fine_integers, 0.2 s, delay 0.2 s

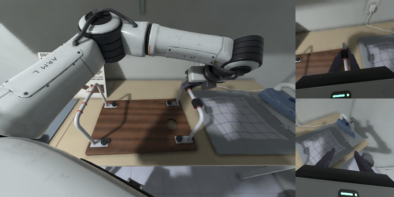R 474 -466 279, 61 -23 -76, -35 -94 0, 80. L 569 -9 216, 57 26 -78, 42 -91 0, 27. Base. Head 22 45. Camera 146 31 501, 66 27 -70, 38 -93 0
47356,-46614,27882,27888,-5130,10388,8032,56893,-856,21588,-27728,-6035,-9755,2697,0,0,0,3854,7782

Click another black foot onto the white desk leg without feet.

47284,-46591,27898,27885,-5132,10396,8032,56866,-846,22071,-27791,-6024,-9639,4498,9,19,3,3838,7784
